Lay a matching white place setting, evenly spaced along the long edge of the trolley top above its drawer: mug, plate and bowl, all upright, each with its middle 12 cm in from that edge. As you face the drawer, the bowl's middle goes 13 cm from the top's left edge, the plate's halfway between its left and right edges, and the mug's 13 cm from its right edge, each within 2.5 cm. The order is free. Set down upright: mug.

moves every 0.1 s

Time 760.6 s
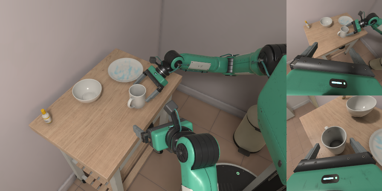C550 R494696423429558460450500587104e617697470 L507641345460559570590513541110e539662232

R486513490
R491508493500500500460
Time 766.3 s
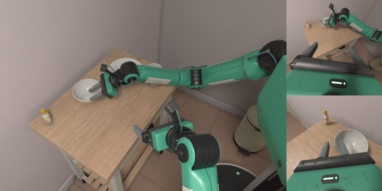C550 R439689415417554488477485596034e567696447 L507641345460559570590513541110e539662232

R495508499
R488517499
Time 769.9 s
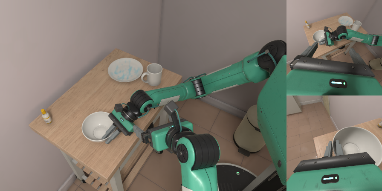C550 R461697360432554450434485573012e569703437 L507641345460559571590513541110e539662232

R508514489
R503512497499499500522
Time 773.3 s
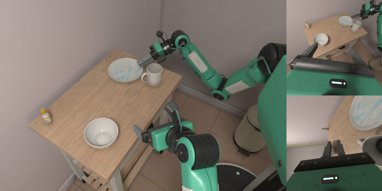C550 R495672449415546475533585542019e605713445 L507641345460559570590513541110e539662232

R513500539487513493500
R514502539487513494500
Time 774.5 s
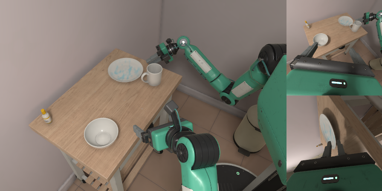C550 R506702484415550483549586510019e617717440 L507641345460559570590513541110e540662232

hold
hold
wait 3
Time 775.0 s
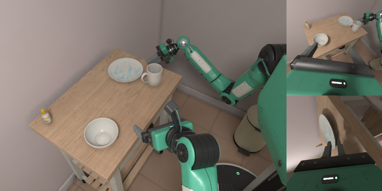C550 R507703484415550483549586510019e617717440 L507641345460559570590513541110e539662232

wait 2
R494504497
R488510495
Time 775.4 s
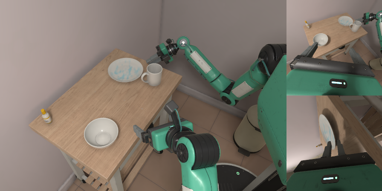C550 R506704484415550483549586510019e617717440 L507641345460559570590513541110e539662232

R484512495
R483509495
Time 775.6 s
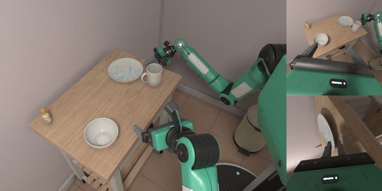C550 R502707483415550483549586510019e615717439 L507641345460559570590513541110e540662232

R484505495
R486501495
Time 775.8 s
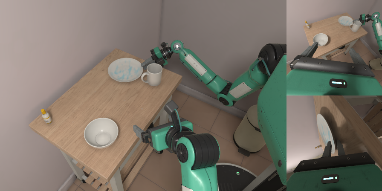C550 R499708482415550483549586510019e612717439 L507641345460559570590513541110e539662232

R489500497
R490499498500501500481
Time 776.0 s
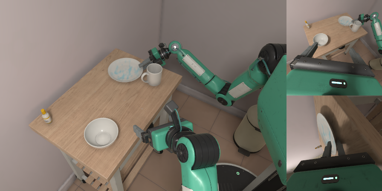C550 R496708481415550483549586510019e611717439 L507641345460559570590513541110e539662232

R494498498
R498498498500500500500
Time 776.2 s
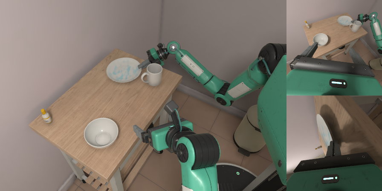C550 R494708481415551483550586510003e609717439 L507641345460559570590513541110e539662232

R500498499
hold
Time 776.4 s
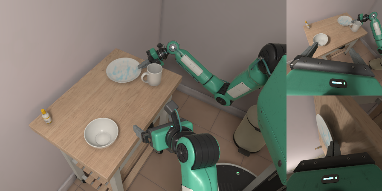C550 R494708481416551483550586510002e609717439 L507641345460559570590513541110e539662232

hold
R501497499500500501500
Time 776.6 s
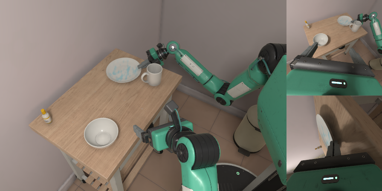C550 R494708481416551483550586510002e609717439 L507641345460559570590513541110e539662231

R502490499500500503500
R503483499499500505500e496501496
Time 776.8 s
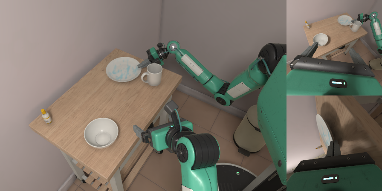C550 R494706481415549483548587510002e609717439 L507641345460559570590513541110e539662231

R503480500499500506500
R502481499499500505500
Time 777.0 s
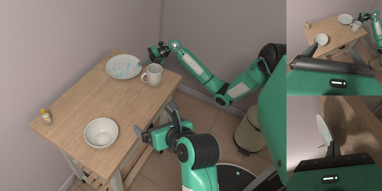C550 R494703481413546483545589509002e608717438 L507641345460559570590513541110e539662231

R502487499
R501494499500500502500
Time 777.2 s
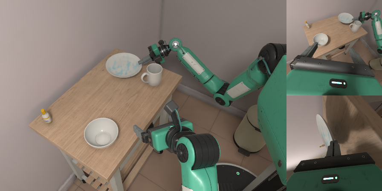C550 R494701481412545482544589509002e608717438 L507641345460559570590513541110e540662232

hold
hold
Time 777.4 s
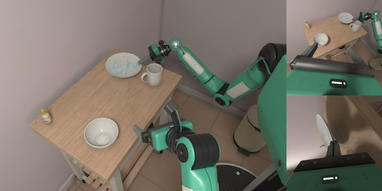C550 R494701481412544482543590509002e608717438 L507641345460559570590513541110e540662232

R502488498
R502477495
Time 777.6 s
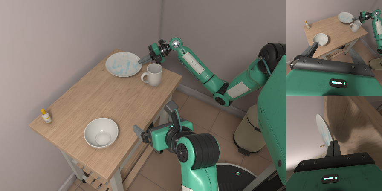C550 R494699481412544482543590509002e608717438 L507641345460559570590513541110e540662232

R503465488
R504460480
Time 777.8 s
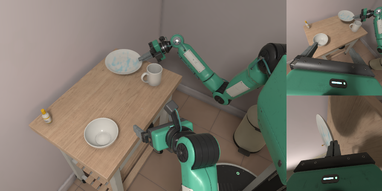C550 R495691478412544483543590509002e607716440 L507641346460559570590513541110e540662232

R506467467e494502493
R507480455
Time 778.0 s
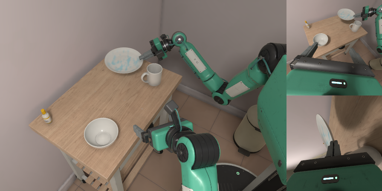C550 R496685471412544483543590509002e606716440 L507641346460559570590513541110e539662231

R508491447499500501500
R509495446
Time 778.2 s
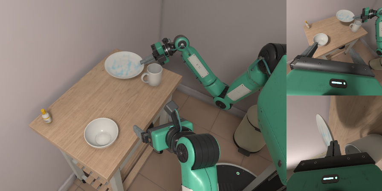C550 R498684459412544483543590508002e607718434 L507641345460559570590513541110e539662231

R509498446
R508498446
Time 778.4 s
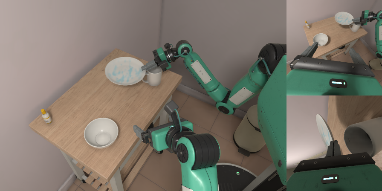C550 R499684451412544483543590508002e610721428 L507641345460559570590513541110e539662232

R508499446
R509499447e506508464
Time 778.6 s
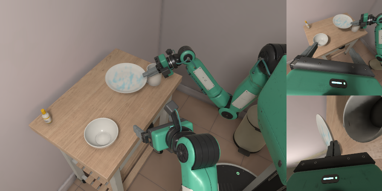C550 R501684437412544483543590508002e612722421 L507641345460559570590513541110e539662232

R509502450
R508507454
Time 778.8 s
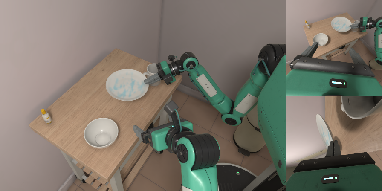C550 R502684429412544483543590509002e613724413 L507641345460559570590513541110e539662232

R506517466500500500500
R504526479500500499500
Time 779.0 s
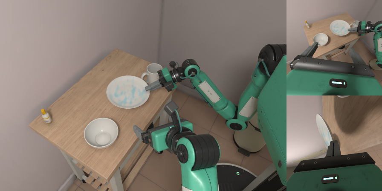C550 R503689420412545483544589509002e617725407 L507641345460559571590513541110e539662232

R502531491500499498500
R502531497500499497500
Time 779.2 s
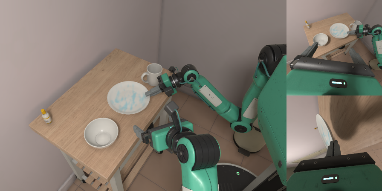C550 R503696419413547483546588509002e622725404 L507641345460559571590513541110e539662232

R502529500500500497500
R501527500501500498500
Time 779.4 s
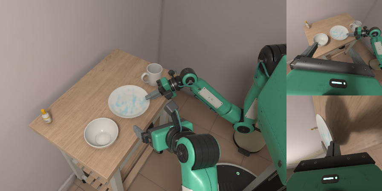C550 R503702419414549483548587509002e625725403 L507641345460559570590513541110e539662232

R501521500501500499500
R501515500500500498517
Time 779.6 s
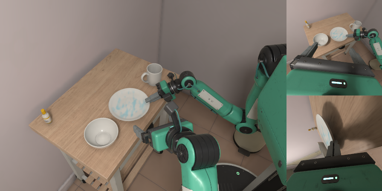C550 R503706419415550483549587510002e627725402 L507641345460559571590513541110e539662232

R501507500500500499500
hold
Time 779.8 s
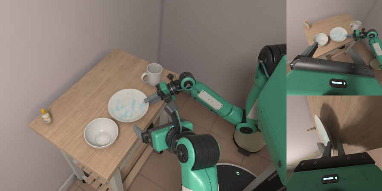C550 R503708419415551483550586510019e627725402 L507641345460559571590513541110e539662232

hold
hold
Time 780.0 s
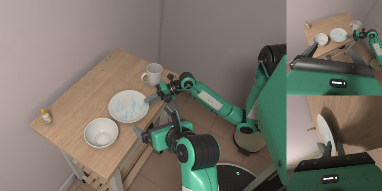C550 R503708419415551483550586510019e627725402 L507641345460559571590513541110e539662232

hold
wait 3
R501500501
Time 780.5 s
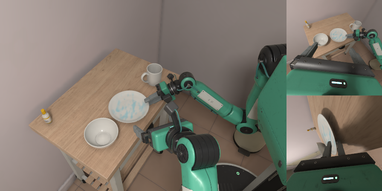C550 R503708419415550483549586510019e628725402 L507641345460559571590513541110e539662232

hold
hold
